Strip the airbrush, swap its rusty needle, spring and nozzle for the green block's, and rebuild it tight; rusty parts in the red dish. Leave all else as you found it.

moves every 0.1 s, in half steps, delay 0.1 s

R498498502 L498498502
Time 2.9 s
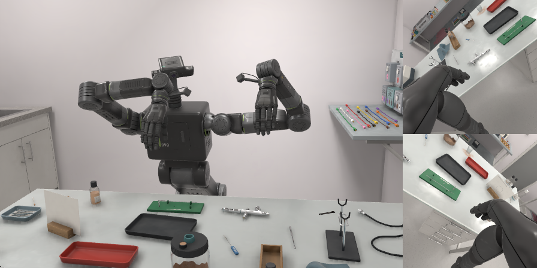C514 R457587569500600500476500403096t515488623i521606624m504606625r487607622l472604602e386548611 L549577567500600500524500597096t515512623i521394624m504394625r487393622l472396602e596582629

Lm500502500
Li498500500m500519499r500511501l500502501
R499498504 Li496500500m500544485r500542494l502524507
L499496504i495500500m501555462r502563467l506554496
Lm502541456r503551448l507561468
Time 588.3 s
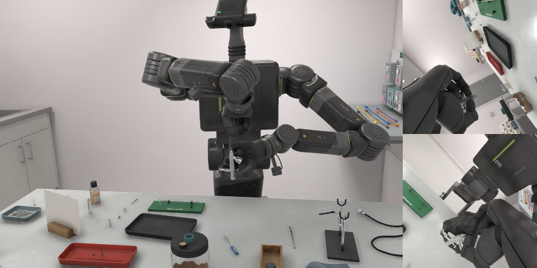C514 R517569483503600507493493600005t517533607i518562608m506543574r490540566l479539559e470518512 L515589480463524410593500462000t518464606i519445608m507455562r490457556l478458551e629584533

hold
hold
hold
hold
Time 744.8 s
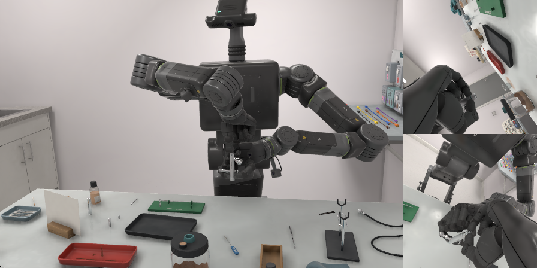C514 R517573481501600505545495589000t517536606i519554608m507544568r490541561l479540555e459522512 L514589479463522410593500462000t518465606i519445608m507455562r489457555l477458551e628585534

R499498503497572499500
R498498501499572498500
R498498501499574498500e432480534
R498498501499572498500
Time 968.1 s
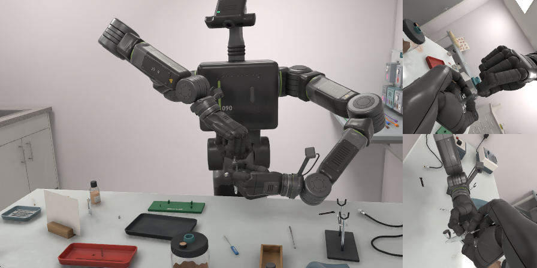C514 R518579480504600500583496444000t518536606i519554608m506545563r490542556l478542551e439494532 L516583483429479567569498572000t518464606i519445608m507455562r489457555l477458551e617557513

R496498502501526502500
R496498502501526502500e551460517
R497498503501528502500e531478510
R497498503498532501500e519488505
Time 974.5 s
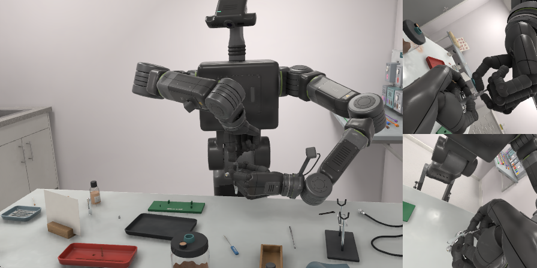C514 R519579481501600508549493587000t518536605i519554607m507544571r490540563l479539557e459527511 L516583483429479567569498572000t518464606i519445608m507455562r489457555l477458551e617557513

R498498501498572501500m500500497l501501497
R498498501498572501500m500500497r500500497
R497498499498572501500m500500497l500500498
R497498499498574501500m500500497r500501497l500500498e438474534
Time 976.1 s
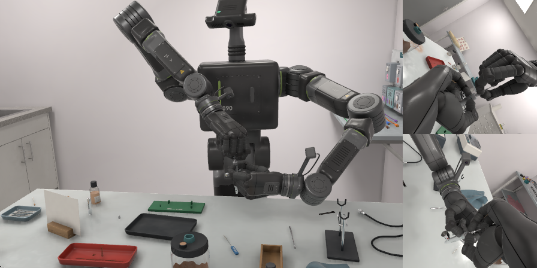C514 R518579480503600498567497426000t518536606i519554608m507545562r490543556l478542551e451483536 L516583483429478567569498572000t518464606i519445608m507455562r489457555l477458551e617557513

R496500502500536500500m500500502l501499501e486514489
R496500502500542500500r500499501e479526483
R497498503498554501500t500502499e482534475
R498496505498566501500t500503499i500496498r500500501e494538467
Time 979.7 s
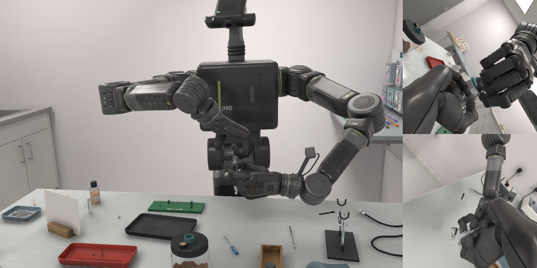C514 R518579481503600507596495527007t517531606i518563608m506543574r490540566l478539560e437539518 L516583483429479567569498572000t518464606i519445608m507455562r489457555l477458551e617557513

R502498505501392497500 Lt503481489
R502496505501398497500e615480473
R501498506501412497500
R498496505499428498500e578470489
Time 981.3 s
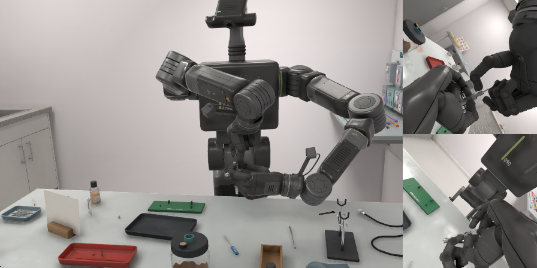C514 R519579482498600510487490599005t517533606i518562608m506543574r490540566l478539560e480520511 L516583483429479567569498572000t518464606i519445608m507455562r489457555l477458551e617557513

R499498503500522500500t501500500i500495500
R498498501500536500500t500496500i500495500e467518495
R498498501501552502500i501495500
R498500501501564502500t500500499i500499499e435520500
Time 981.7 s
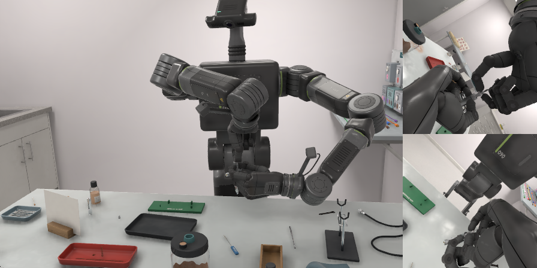C514 R519579482499600509502491600000t518534606i519556608m506543574r490540566l478539560e475522510 L516583483429479567569498572000t518464606i519445608m507455562r489457555l477458551e617557513

R498498501499572503500t501505498i501497497m500500499r500500499l501500499e418526503
R496498502498572501500t501508497i501495496m500500497r500500497l501500497e413530506
R496498502498572501500t501507497i501494496
R498498501501572502500t500507498i501493497m500500497r500500497l501500497e420520518
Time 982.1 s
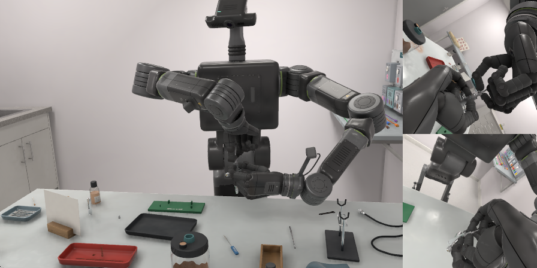C514 R519579481502600508549492587000t518535605i519554607m506544573r490540564l479539559e459527511 L516583483429479567569498572000t518464606i519445608m507455562r489457555l477458551e617557513

R497496499501574502500m500500497r500500497l501501497
R497498499501574502500m500500497
R498496501499574503500t500505497m500500497r499500497l500500498
R498498501499572503500t501506497i502492495m500500497r499500497l500500498e438476534
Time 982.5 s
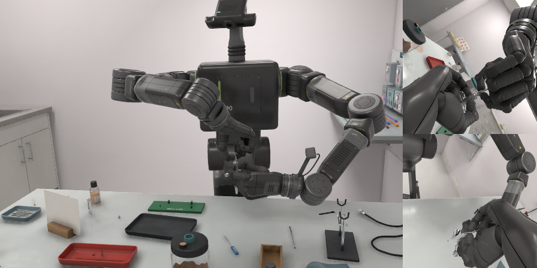C514 R519579481504600507586493551000t518537606i519554608m506544569r491540561l480540555e443529515 L516583483429479567569498572000t518464606i519445608m507455562r489457555l477458551e617557513

R496500502498572501500m500500497l500500498
R496500502499574503500m500500497r500501498l500501498e454458535
R496500502499574503500m500500497
R498498501499572503500e486428532
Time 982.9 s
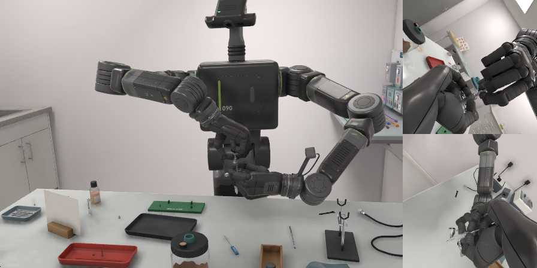C514 R518579480506600504600494501000t518536606i520554608m506544565r490540558l479540552e431522523 L516583483429479567569498572000t518464606i519445608m507455562r489457555l477458551e617557513

R498500501499572503500m500501498r500501499l500501499
R499500503499572503500e538384531
R499498503501564502500
R499498503501554502500r500502499e593378531
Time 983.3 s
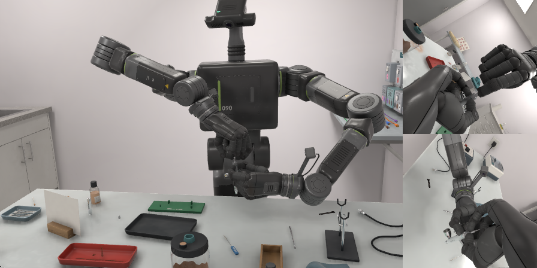C514 R518579480505600500587496451000t518536606i520554608m506545563r490541557l478541551e432504529 L516583483429479567569498572000t518464606i519445608m507455562r489457555l477458551e617557513

R499500503501548502500e616384536
R497498503501544502500e596418530
R497498503501538502500e548466514
R496500502500536500500
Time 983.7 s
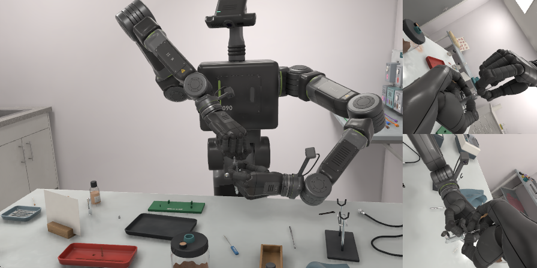C514 R518579480504600499565497424000t518536606i520554608m506545562r490543556l478541551e452482536 L516583483429478567569498572000t518464606i519445608m507455562r489457555l477458551e617557513

R495500502500534500500e487516490
R496500502500544500500e477528482
R497498503499560503500e483536472
R499498503499570503500e497540464
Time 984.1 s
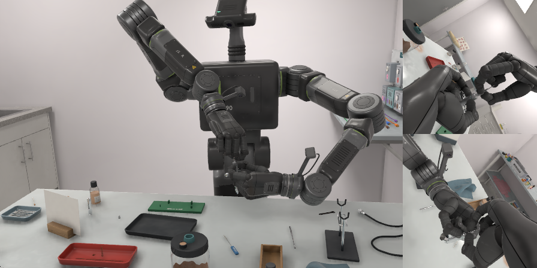C514 R517579480503600498543497410000t518536606i520554608m506545562r490543556l478541551e451484535 L516583483429479567569498572000t518464606i519445608m507455562r489457555l477458551e617557513

R500498504499572503500e516536462
R500498504501574502500
R498498505501574502500e553514472
R500498504500566504500e540528467
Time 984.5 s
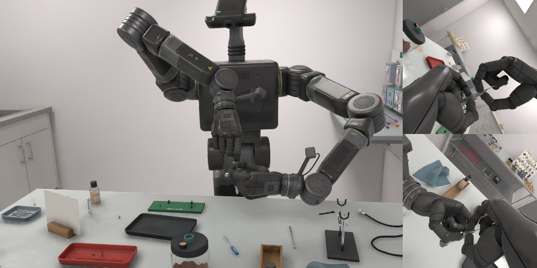C514 R517579481500600497493498400000t518536606i520554608m506545562r490543556l478541551e454490528 L516583483429479567569498572000t518464606i519445608m507455562r489457555l477458551e617557513

R497500503500552504500e524542465
R497500503501534502500e511536475
R496498502500516500500
R497498503
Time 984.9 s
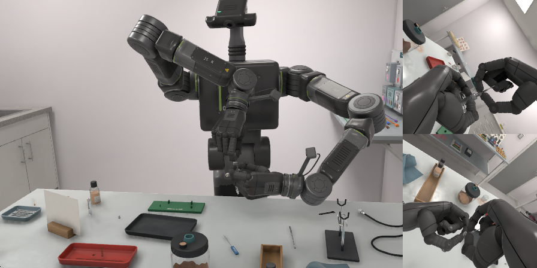C514 R517579481497600498456497410000t518536606i520554608m506545562r490543556l478541551e460496522 L516583483429479567569498572000t518464606i519445608m507455562r489457555l477458551e617557513

hold
hold
R498498501501498502500t501505498i500494496e496508495
R498498501503494503500t501502499i500498499e490516491
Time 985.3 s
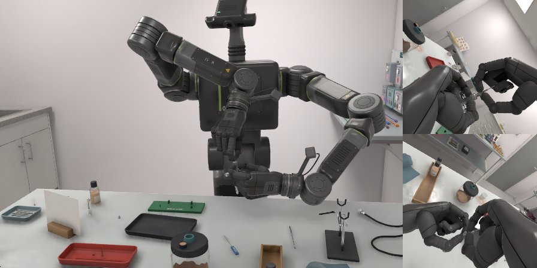C514 R517579481497600498455497411000t518536606i520554608m506545562r490543556l478541551e460497522 L516583483429479567569498572000t518464606i519445608m507455562r489457555l477458551e617557513

R498500501503482501500t500499500i500501500e473522492
R496500502502466499500
R496498502501442497500t499498500i500502500
R498498501500422496500t499497501i500503500
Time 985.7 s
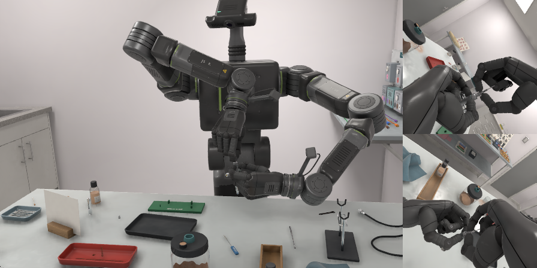C514 R517579481496600500467498406000t518535606i520555608m506545562r490543556l478541551e455500521 L516583483429479567569498572000t518464606i519445608m507455562r489457555l477458551e617557513

R500498500502406495500t500494501i500507500m500500502r500499501l500499501e404526525
R500498500502400495500t500496501i499507500m500499506r500499502l501498503
R500498500499406494500t500499500i498504500m500499508r500498506l501498505e424530527
R502498499499418494500m500499507r500499504
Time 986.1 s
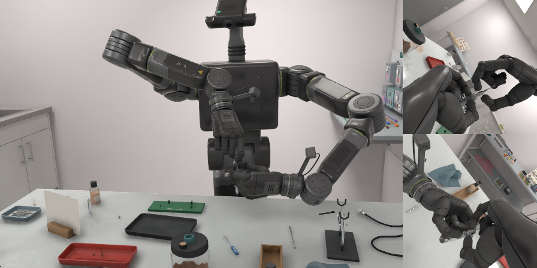C514 R517579481499600500527500404008t518530607i520561608m506544565r490542557l478540552e438505525 L516583483429479567569498572000t518464606i519445608m507455562r489457555l477458551e617557513

R503496501502426495500m500500506r500497504
R504496500502430495500r500499505l500500502
R504496500500432496500e472570491
R503498501500430496500m500500501l500500502e477602482
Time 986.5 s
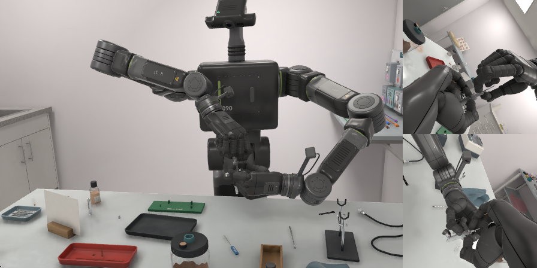C514 R518579480502600502574499432007t518531607i518562608m506543573r491539563l479539556e429511528 L516583483429479567569498572000t518464606i519445608m507455562r489457555l477458551e617557513

R501498502500422496500l500500502e493620475
R501500502500414496500e515612469
R503500503500406496500
R504498505500400496500l500500501
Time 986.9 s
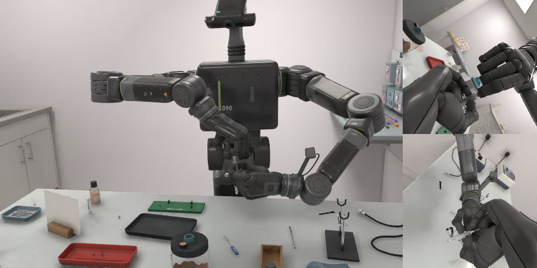C514 R518579480504600504598497480007t518531607i518562608m506543574r490540566l479539559e428533523 L516583483429479567569498572000t518464606i519445608m507455562r489457555l477458551e617557513

R506496504500394496500
R504498505502392495500e603516452
R502500505502390495500e614496456
R502498505500392496500
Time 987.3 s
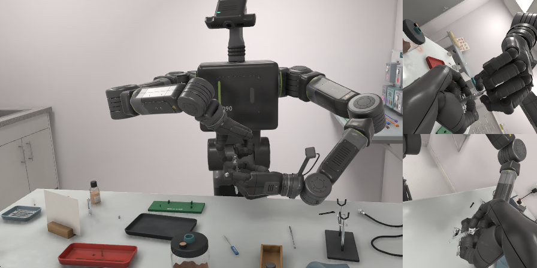C514 R518579481503600508586493551007t518531607i518562608m506543574r490540566l478539560e443541515 L516583483429479567569498572000t518464606i519445608m507455562r489457555l477458551e617557513

R501498506499402498500e612484472
R501496506500420500500e590476486
R498496505500430500500e577454492 Le497502499
R498498505499436498500e574428498
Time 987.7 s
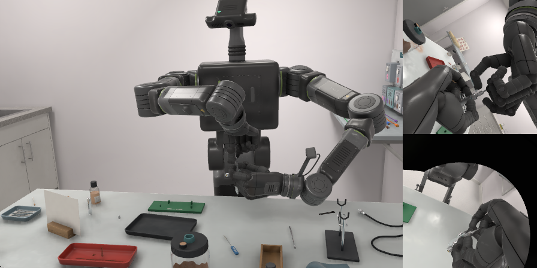C514 R519579482501599511534489593007t518531607i518562608m506543574r490540566l478539560e464538509 L516583483429479567569498572000t518464606i519445608m507455562r489457555l477458551e617557513

R497498503499438498500e578414507
R497496503499446498500e570424515
R496498502499468498500
R496498502500488500500
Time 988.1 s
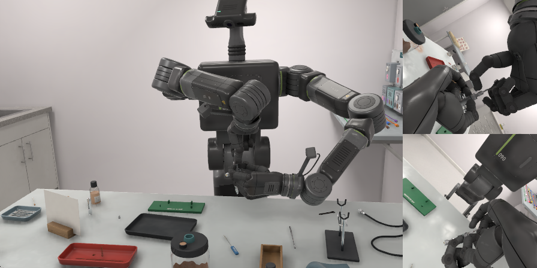C514 R519579482498599511491489599007t518531607i518562608m506543574r490540566l478539560e478523510 L516583483429479567569498572000t518464606i519445608m507455562r489457555l477458551e617557513

R495500502500498500500
hold
hold
R499498503
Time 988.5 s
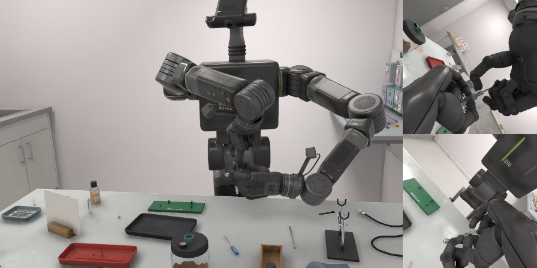C514 R518579482497599511486489598007t518531607i518562608m506543574r490540566l478539560e480522511 L516583483429479567569498572000t518464606i519445608m507455562r489457555l477458551e617557513

Rt500503500i500497500
R499498503497502499500t500505500i500495500
R499498503496504495500i500495500
R499496503497506497500t500503500i501495500
